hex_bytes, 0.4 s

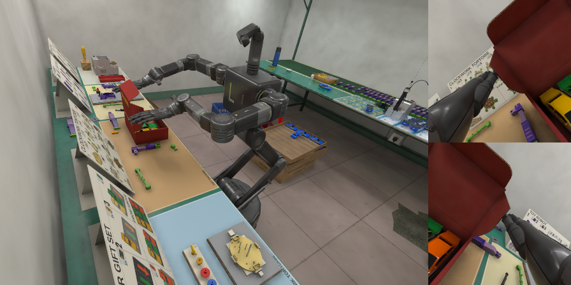R -442 589 1292, -34 90 -26, -74 -43 -52, 28, tips 53 105 74, 27 143 97, 4 153 102, -17 145 98, -40 122 85. L -252 589 974, -39 90 -18, 81 43 40, 29, tips 55 -104 74, 27 -143 97, 4 -153 102, -18 -145 98, -40 -123 85. Base. Camera 720, 7 54 84, 99 -12 0

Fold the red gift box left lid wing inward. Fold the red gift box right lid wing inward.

8DB7E480580D8D164CAC783F7E97FD8008008008008008008008008008008008008D58107FA7FB8F29A8ABB81880C802800800800800800800800800800800800800800800800
